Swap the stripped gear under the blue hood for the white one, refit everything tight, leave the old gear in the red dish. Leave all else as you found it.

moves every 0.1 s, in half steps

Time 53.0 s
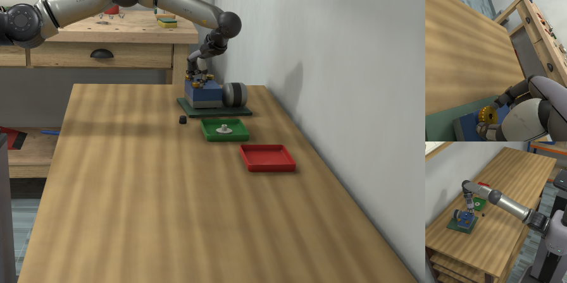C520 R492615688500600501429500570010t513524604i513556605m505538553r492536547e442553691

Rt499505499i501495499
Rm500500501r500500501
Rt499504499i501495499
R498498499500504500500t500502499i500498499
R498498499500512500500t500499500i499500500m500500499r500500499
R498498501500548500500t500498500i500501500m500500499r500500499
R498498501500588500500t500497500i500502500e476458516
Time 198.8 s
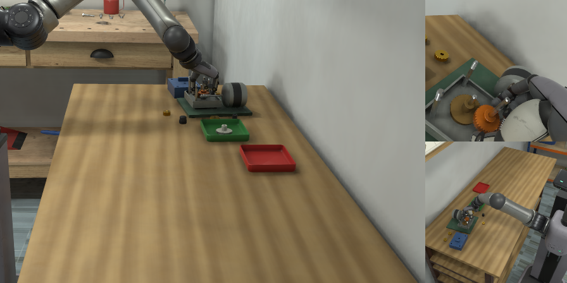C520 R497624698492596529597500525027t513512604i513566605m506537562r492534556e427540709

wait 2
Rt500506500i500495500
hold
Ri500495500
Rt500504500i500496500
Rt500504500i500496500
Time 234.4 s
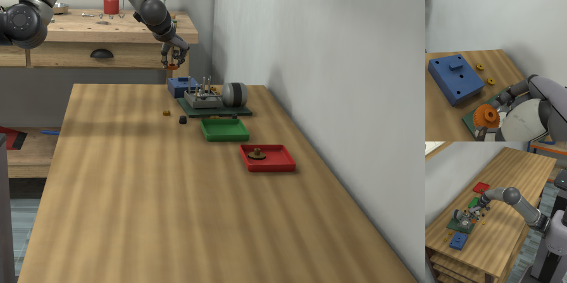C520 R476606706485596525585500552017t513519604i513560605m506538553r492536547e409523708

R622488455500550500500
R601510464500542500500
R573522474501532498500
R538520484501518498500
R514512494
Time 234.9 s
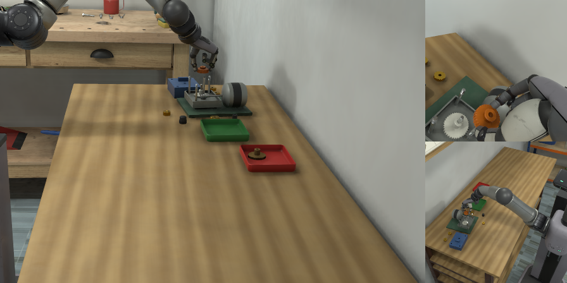C520 R497607698492595529597500526017t513519604i513560605m506538553r492536547e420530706

hold
hold
hold
R500506500
R500512500
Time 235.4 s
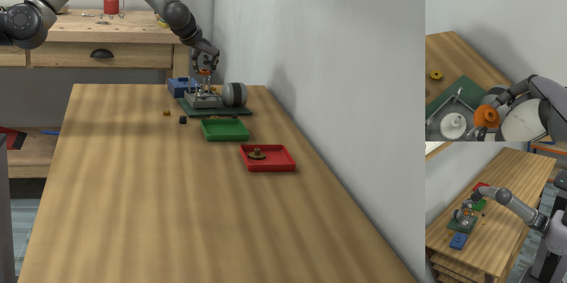C520 R497608698493595529597500525017t513519604i513560605m506538553r492536547e420530706

R499518502
R498522501
R498534501
R498544499
R498552499
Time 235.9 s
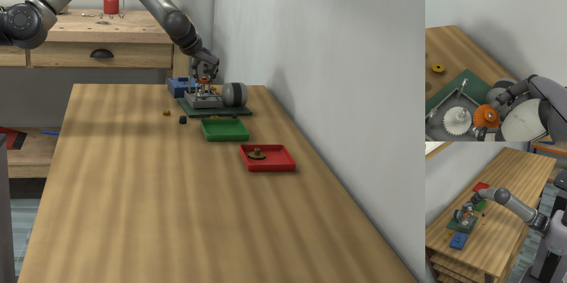C520 R497615698493595529597500525017t513519604i513560605m506538553r492536547e423532705

R498554499
R498546501e521522498
R498534501
R498518501
R498508499
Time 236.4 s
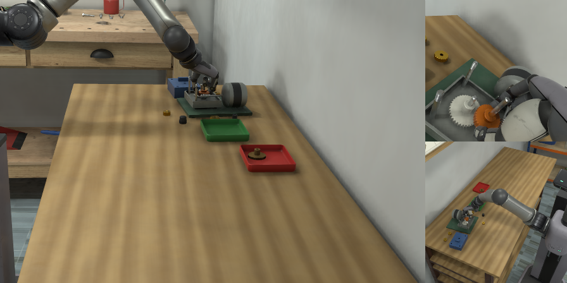C520 R497624698493595529597500525017t512519604i513560605m506538553r492536547e427536704

hold
hold
hold
Rt501504499i500496499
Rt500501500i500500501
Rt500499500i500502500
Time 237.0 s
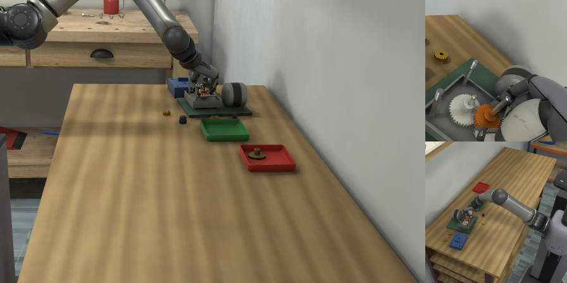C520 R497624698493595529597500525019t513519604i513561606m506538553r492536547e427536704

Rt500497500i500503500
Rt500496500i500503500
Rt500494500i500504500m500499502r500499502
Rm500499505r500499504
Rm500500505r500498505
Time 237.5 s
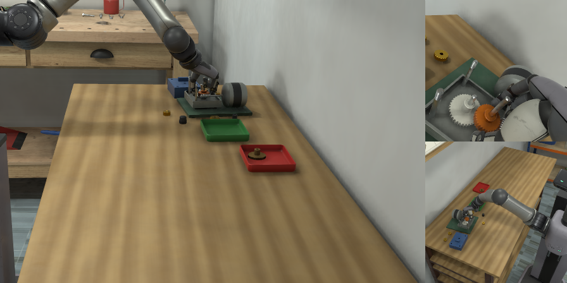C520 R497624698493595529597500525026t513513604i513566605m506537557r492534550e427536704

Ri500501500m500500505r500499505
Rm500500504r500500504
Rm500499503
hold
R498492501m500500501r500500501
R498482501
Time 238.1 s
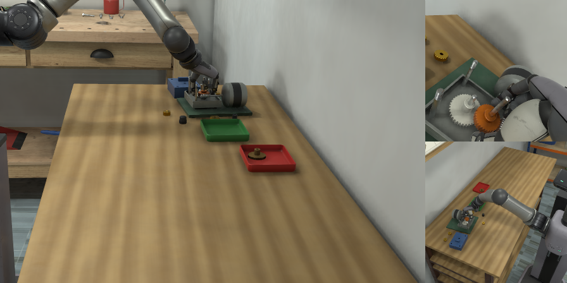C520 R497624698493595529597500525027t513512604i513566605m506536562r492534555e427536704

R498462501
R498438499
R498428499
R498430499
R498450501
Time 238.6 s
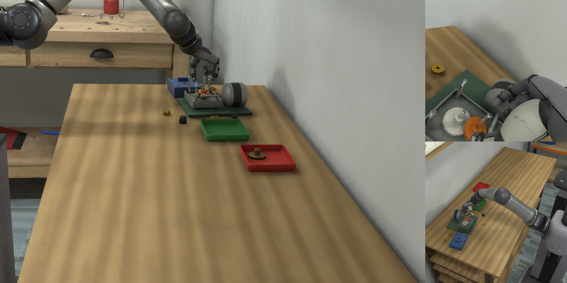C520 R497612698493595529597500525027t513512604i513566605m506537562r492534555e422532705

R498472499
hold
hold
hold
R477490485500498500500t500505500i500495500
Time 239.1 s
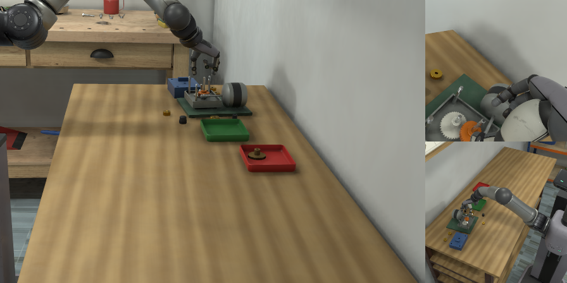C520 R497609698493595529597500525027t513512604i513566605m506537562r492534555e421531706

R455482468500496500500
R427486443500492500500t500505500i500495500e476472489
R409500429500490500500t500501500e485484495
R407524426500490500500t500505499i500494499m500500499r500500499e499500502
R417542435498492499500t500501500i500498500m499500500r500499500e514508494
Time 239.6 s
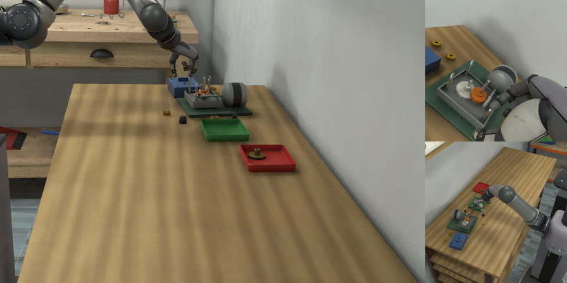C520 R481609685491596528595499531017t513518604i513559605m506537562r492534555e417527704

R437560452498494501500t500505499i500494499m500500499r500500499e528514483
R454570465499496502500t500500501i500502500m500500501r500500501e540526485
R471574479e547542495
R483570488500498500500e544544499
R493546496t500499500
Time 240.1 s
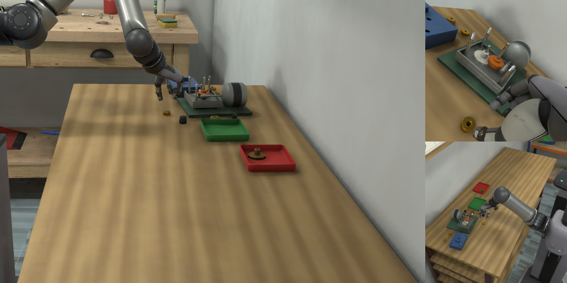C520 R473624679490596528594500533017t513519605i513560605m505537562r492534556e425533702

R496522499
hold
hold
hold
R497520510
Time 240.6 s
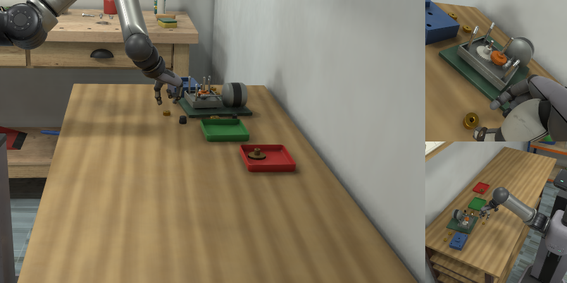C520 R473626679490596528594500533018t513518605i513560605m505537562r492534556e427534702

R495538517
R494546519
R495540515
R495524509
hold
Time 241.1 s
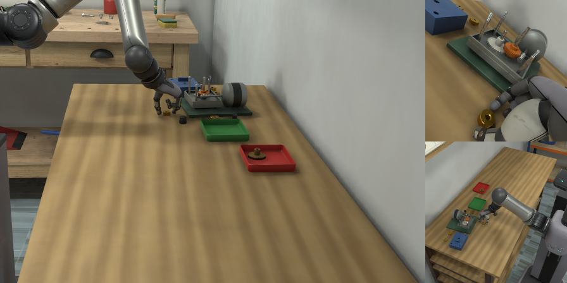C520 R472634682490596528594500533018t513518605i513560605m505537562r492534556e430537701

hold
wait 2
Rt500505500i500497500
Ri500496500
R499500498t500505500
Rt500505500i500496500
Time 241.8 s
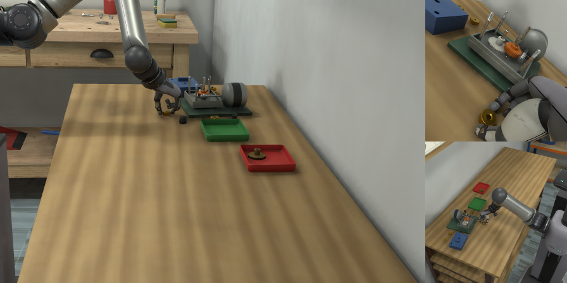C520 R472634682490596528594500533012t513523605i513557605m505537562r492534556e430537701

Rt500504500i500496500
Rt499504500i500496500
R499500502t499502500i500499500
Rt500506498i501495499m500500499r500500498
R499500502t500508497i501493498m500500497
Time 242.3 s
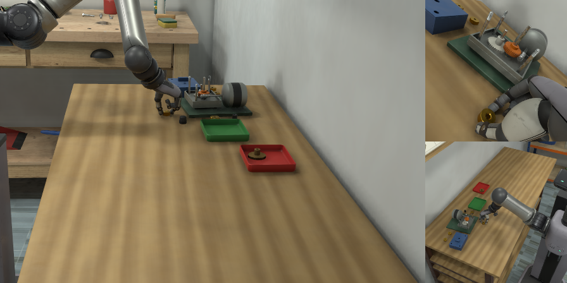C520 R472634682490596528594500533008t513525605i513555605m505537562r492534555e430537701

Rr500500497
Ri501493498m500500497
Rt500505499i500496499m500500497r500500498
Rr500500498
Rm500500498
R498496499r500501499
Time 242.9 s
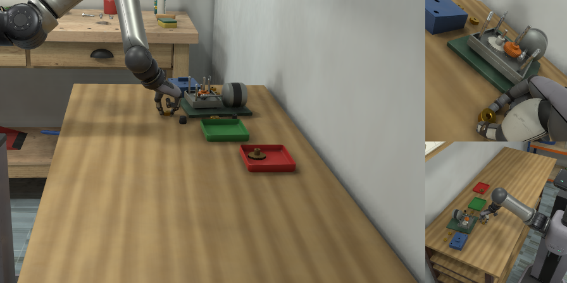C520 R472634682490596528594500533008t513525604i513555605m506537557r492534551e430538701

R498486499
R498476501
R498460501
R498452501
R498462501
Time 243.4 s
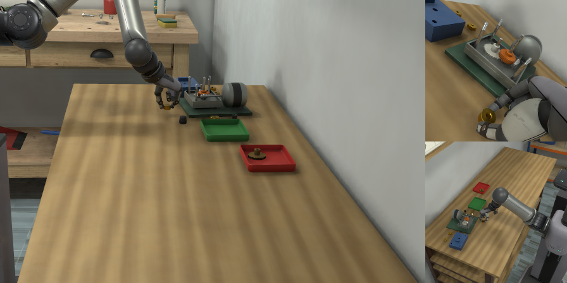C520 R472629682490596528594500533008t513525604i513555605m506537557r492535551e427535702

hold
hold
R500498500
hold
R498492499
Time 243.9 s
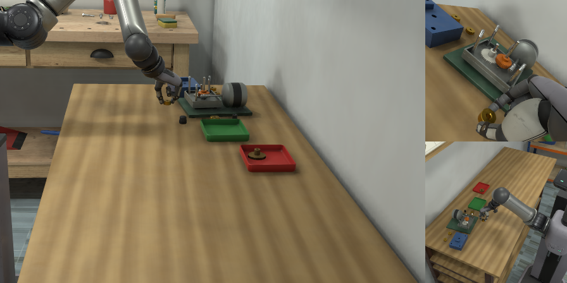C520 R472626682490596528594500533008t513525604i513555605m506537557r492535551e425534703

R499468502
R503440503
R512416510500498500500
R525408520500496500500
R550416536500494500500
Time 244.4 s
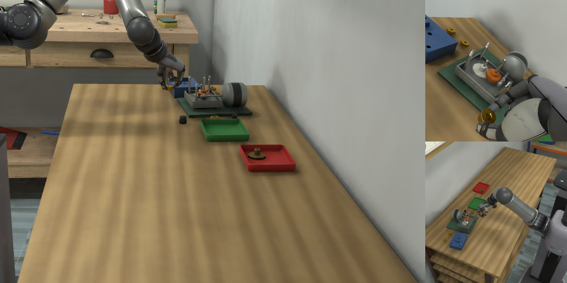C520 R474614683490596528594500534008t513525604i513555605m506537557r492535551e419529706

R573434549501492498500
R590460563501492498500e516518509
R595482566501490498500e532530505
R581502558501492498500e537534501
R560512543503494497500i501494499
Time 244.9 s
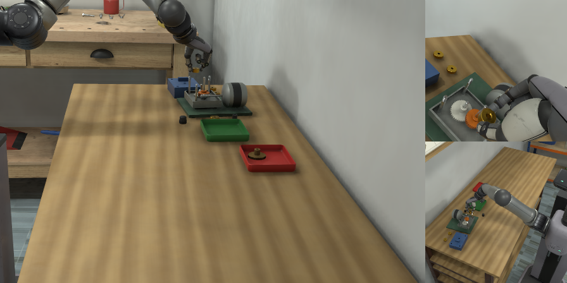C520 R493606695489596527591500540008t513525604i513555605m506537557r492535551e421532708

R532512524t501506499
Rt501505499r500500499
hold
Rt500505499i500495499
hold
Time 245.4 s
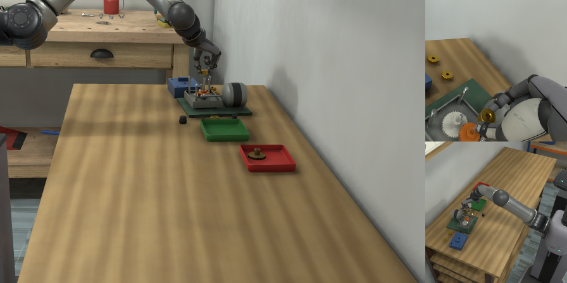C520 R497607698489595528591498541008t513525604i513555606m506537557r492535550e424534707

R498500499
R498506499499500498500
R498514499
R498520499
R498526499
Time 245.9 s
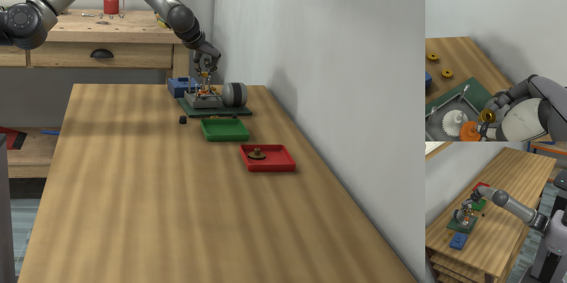C520 R497610698490596527591497541008t513525605i512555606m506537557r492535550e424535707

R498536499
R498546499
R498544499
R498536499
R498520501
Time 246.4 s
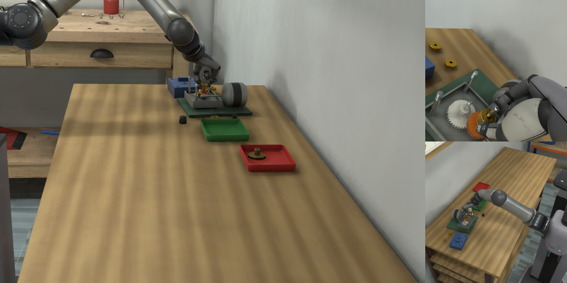C520 R497618698490596527591497542008t513526605i512555606m506537557r492535550e428538705

hold
hold
hold
Rt501503500i501496499r500500501
Rt500501500i500499500r500500501
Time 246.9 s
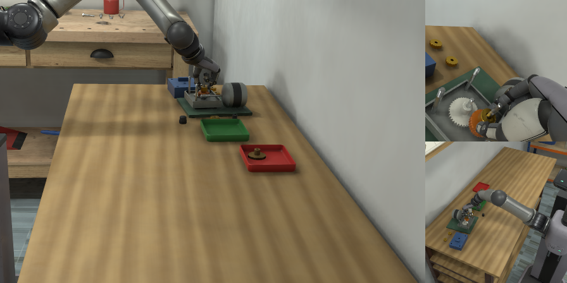C520 R497620698490596527591497541008t513525605i513555606m506537557r492535550e428538705

Rt500499500i500501500r500500499
Rt500498500i500502500r500500499
Rt500497500i500503500
Rt500496500i500505500
Rt500495500m500500502r500499503
Rm500500504r500499504
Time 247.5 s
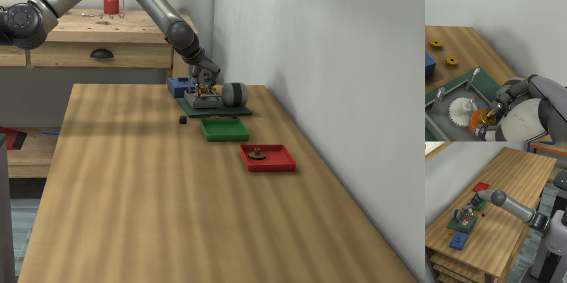C520 R497620698490596527591497541016t513521605i513560606m506537557r492534550e428538705

Rm500500505r500499504
Rr500500503
hold
hold
Rr500500501
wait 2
Rm500500501
R498498499
R498492499
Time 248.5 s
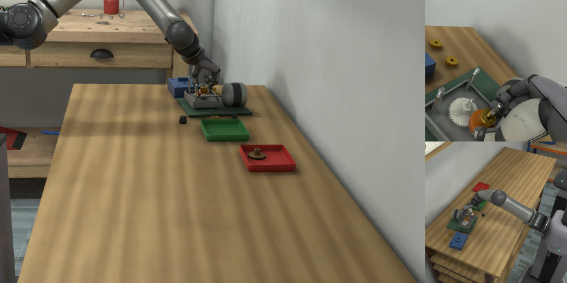C520 R497620698490596527591497541018t513518605i513561606m506537562r492534556e428538705

R498482499
R498462501
R498448501e484488512
R498446499
R498454499
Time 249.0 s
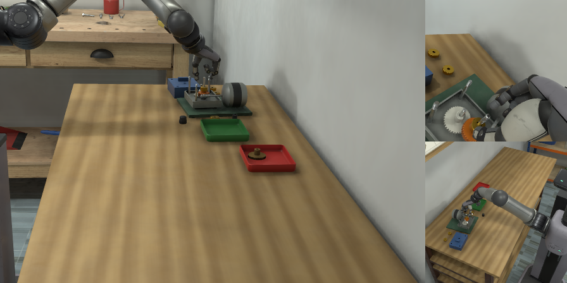C520 R497611698491596527591497541018t513518605i513561606m506537563r492534556e425536707

R498472499
R498486501
hold
hold
hold
R516506482t500505499i500495499
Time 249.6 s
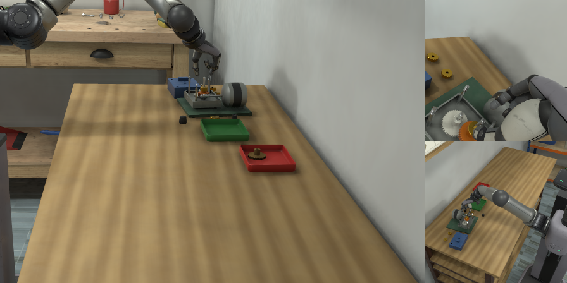C520 R497609698490596527591497541018t513518605i513561606m506537563r492534556e424535707

R537516461t500509498i501490498m500500498r500500498
R564530434499500502500t500504499i500496499m499500500r500500499
R582540416499498502500t500505499i500495499m500500498r500500499
R589546406499498502500t500497501i500503501m500500501r500500501
R586552409499500502500i500503501e574604420
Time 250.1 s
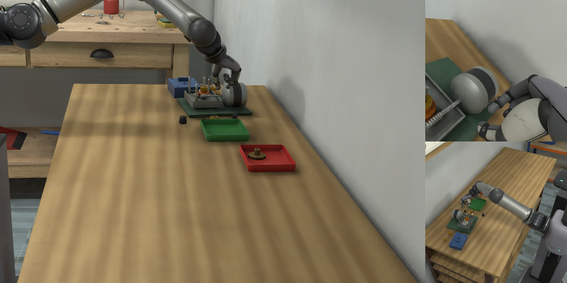C520 R513616682488596527591499542009t513524604i513555605m505537562r492534555e437545695

R565556430499500502500e558604438
R544554453e540590458
R522536475
hold
hold
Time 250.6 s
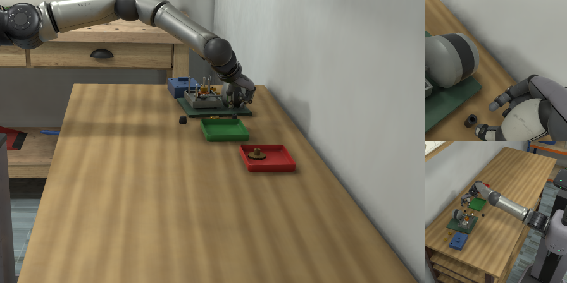C520 R520625673487595527591500542013t513522605i513557605m505537562r492534555e445561686

hold
hold
R497518510
R495538517
R492548519
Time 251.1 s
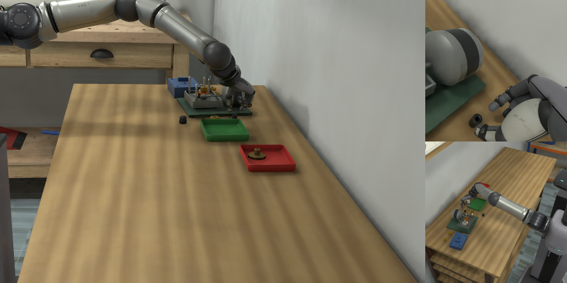C520 R520629675488596527591500542013t513522605i513557605m505537562r492534555e445562686

R493540515
R493524508498500499500
hold
hold
hold
Rt500505500i500496500
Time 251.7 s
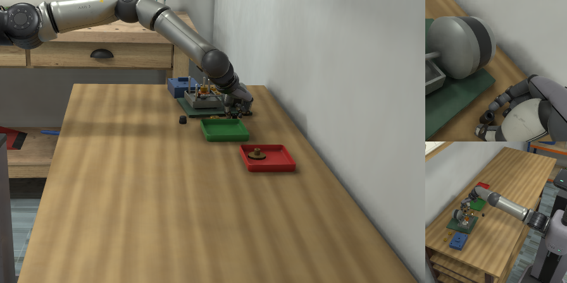C520 R520633676488596526591500542013t513522605i513557605m505537562r492534555e445563686

Rt500506500i500495500
Ri500495500
Rt500505500i500494500
Rt500505500i501494500
Rt500501500i500497500
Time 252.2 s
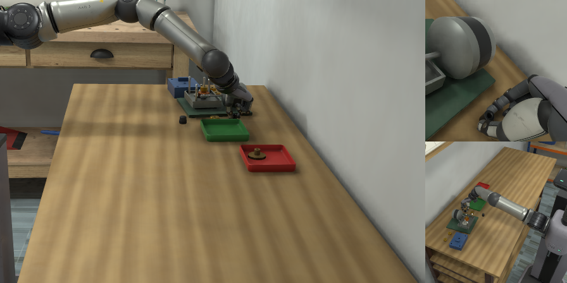C520 R520633676488596526591500542004t513528605i513551606m505537562r492534555e445563686

Rt500504498i500495498m500500499
Rt501508497i501492497m500500497r500500497
hold
Rt501510497i501492497m500500497
Rm500500497r500500498
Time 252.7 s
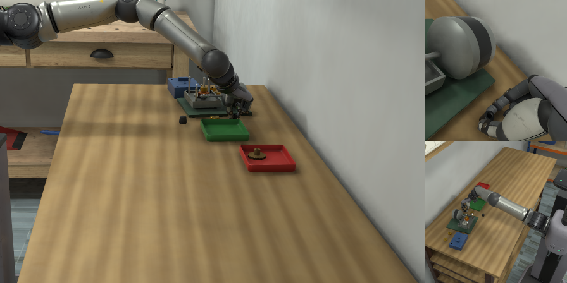C520 R520633676488596526591500542002t513528604i513550605m505537559r492534553e445563686

Rt501509498r500500498
Ri501492498m500500497r500500498
hold
R499494502m500500498r500500498
R499486502m500500498
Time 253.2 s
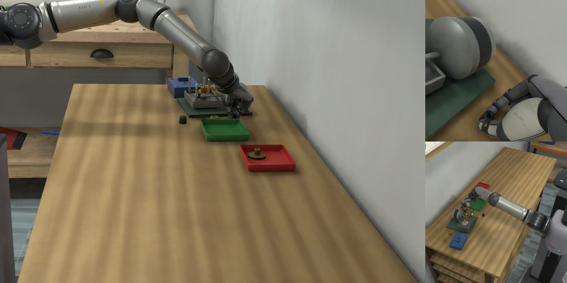C520 R520633676488596526591500542002t513529605i513550606m506537556r492534550e445563686

R498474501
R498460501m500501498r500501499
R498452501
R498462501
hold
